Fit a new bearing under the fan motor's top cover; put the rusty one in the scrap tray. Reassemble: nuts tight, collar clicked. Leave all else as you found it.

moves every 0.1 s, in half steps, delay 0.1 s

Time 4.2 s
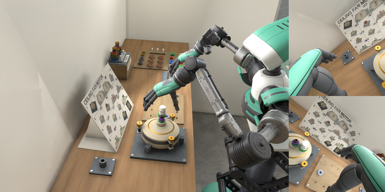C531 R552657560500600500401500514096t515488623i521606624m504606625r487607622l472604602e605632634 L521652479500600500599500487096t515512623i521394624m504394625r487393622l472396602e585647414

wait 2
Li501500500r500511501l500502501
Li502500500m501500500r500542494l502524507
Li502500500m502500500r502563467l506554496
Lr503550448l507561468
Ll505538455
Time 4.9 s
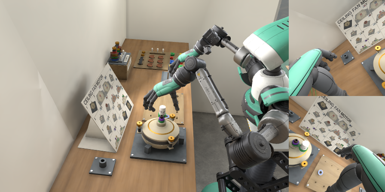C531 R552657560500600500401500514096t515488623i521606624m504606625r487607622l472604602e605632634 L521652479500600500599500487096t515512623i523395624m505394625r488438613l474424609e585647414

Ll501511465
Ll500500486
Lr500499495l500499494
hold
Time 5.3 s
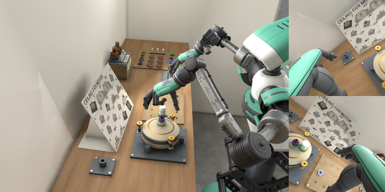C531 R552657560500600500401500514096t515488623i521606624m504606625r487607622l472604602e605632634 L521652479500600500599500487096t515512623i523394624m506394625r490460571l478462563e585647414

Ri501500500r500489501l500498501 Lr500500498
Ri502500500m501500500r500458494l502476507 Lr500500499
Ri502500500m502500500r502437467l506446496
Rm502500500r503450448l507439468
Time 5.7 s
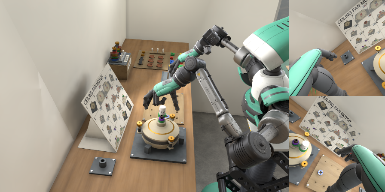C531 R552657560500600500401500514096t515488623i522605624m504606625r487589622l472597606e605632634 L521652479500600500599500487096t515512623i523394624m506394625r490460567l479461560e585647414

Rl505462455
Rl501489465
Rl500500486
Rr500501495l501500495
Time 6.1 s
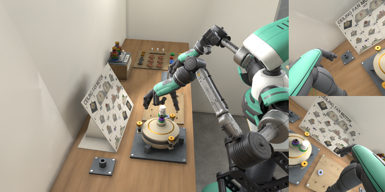C531 R552657560500600500401500514096t515488623i523606624m506606625r490539571l479538566e605632634 L521652479500600500599500487096t515512623i523394624m506394625r490460566l479461560e585647414

Rl501501497 B502495501
Rr500500498l501500498 B506484502
Rr500500499l500501499 B511469503
B515457505
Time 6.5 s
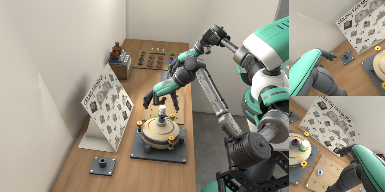C531 R552657561500600501401500514096t515488623i523606624m506606625r490540567l479538560e604632637 L521652479500600501599500487096t515512623i523394624m506394625r490460566l479461560e584647417

B518450506
B518450506
B516455505
B512466504
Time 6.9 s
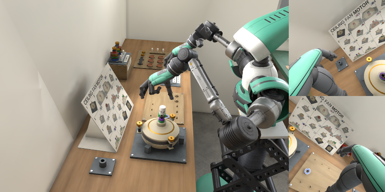C531 R546657583500600500401500513096t515488623i523606624m506606625r490540566l479539560e598632657 L516652501500600500599500489096t515512623i523394624m506394625r490460566l479461560e581647437

B507480502
hold
hold
hold
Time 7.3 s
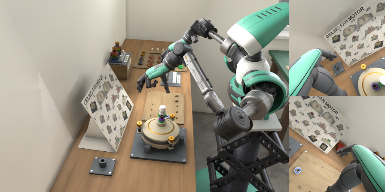C531 R544658593500600500401500512096t515488623i523606624m506606625r490540566l479539560e595632667 L514652511501600500599499490096t515512623i523394624m506394625r490460566l479461560e580647447

hold
hold
hold
hold
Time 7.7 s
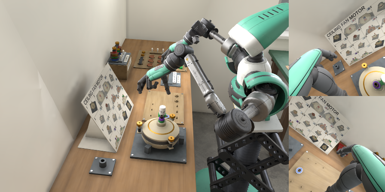C531 R544657591500600500401500512096t515488623i523606624m506606625r490540566l479539560e595632666 L515652509500600500599500490096t515512623i523394624m506394625r490460566l479461560e580647446

hold
hold
hold
R492506478t500505501i500492501m500495500 L503508481500506500500t500495501i501508501m500505500
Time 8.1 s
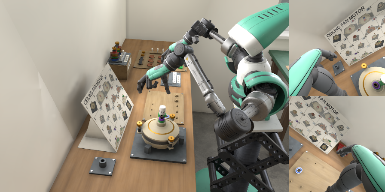C531 R544657591500600500401500512096t515488623i523606624m506606625r490540566l479539560e595632667 L515652509500600500599500490096t515512623i523394624m506394625r490460566l479461560e580647447

R486514452t500510501i500486501m500489500 L505520457500512500500t500490501i501514501m500511500
R478520424t500511501i501486501m500488500 L505530429500522500500t500489501i500514501m500512500
R473522407t500513500i501489500m500488500 L505536413500534500500t500487500i500511500m500512500
R473524402t500512500i500489500m500488500e444488424 L507542401500548500500t500488500i500511500m500512500
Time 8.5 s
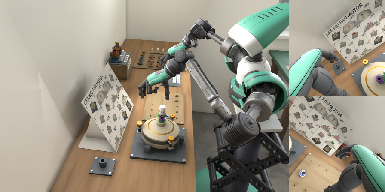C531 R541660582500600500401500512082t515497624i523592626m506596625r490540566l479539560e588631659 L515655501500600500598500481082t515503624i524408626m506404625r490460566l479461560e588649441

R473526402t500512500i500491500m500488500e449490418 L510546398501556498500t500488500i500509500m500512500
R472526403t500506500i500496500m500495500e453496413 L510544398500558500500t500494500i500504500m500505500
R470526402499498502500t500504500i500498500m500495500e458502410 L507544399500556500500t500496500i500502500m500505500
R470524402t500505500i500497500l500500499e467500409 L507542404500548500500t500495500i500503500
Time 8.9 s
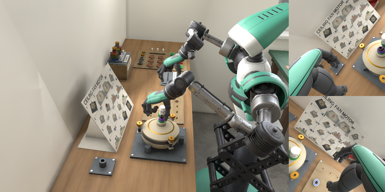C531 R535666561501600501401500512057t515511624i524581626m506583625r490540566l479539560e576629641 L517665479500600500584500445056t515489624i524419626m506417625r490460566l479461560e605650432

R472530403t501521498i499489499m500489498r500500497l500500498e471506410 L507542417500538500500t501479498i499511499m500510498r500500498l501499498
R472530406t500503500i500498500m500498500r500500499l500500499e481510411 L505534441500526500500t500497500i500502500m500502500r499500500l500499500
R474532416t500495500i500503500m500502500r500500501l500500501e484516416 L503530466498514499500t500505500i500497500m500498500
R484536445l500500501e491516448 L503518484497506500500r500500501l500500501
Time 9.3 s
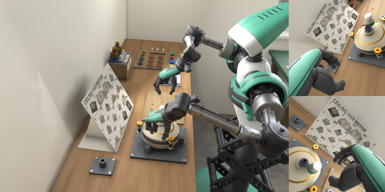C531 R529672540500600501401500511036t516524624i523574625m506576624r490540565l479539559e570630621 L519673462500600501565501424036t516477624i523426625m506424624r490460565l479461559e610650431

R492540475r500500501
R497526495 L500498503
L500498503500500500500
hold
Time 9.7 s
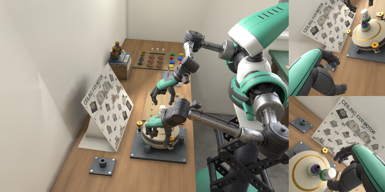C531 R526679532500600500401500511052t515513624i524580625m506580625r490540566l479539560e569634613 L519676459500600500563500422052t515487624i524420625m506420625r490460566l479461560e611650430

hold
R503520505
R504540511
R502544510
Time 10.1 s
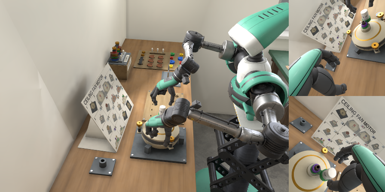C531 R526681532500600500401500511052t515513624i524580625m506580625r490540566l479539560e569634614 L519676459500600500563500422052t515487624i524420625m506420625r490460566l479461560e611650430

R499538504
R500522500
hold
hold
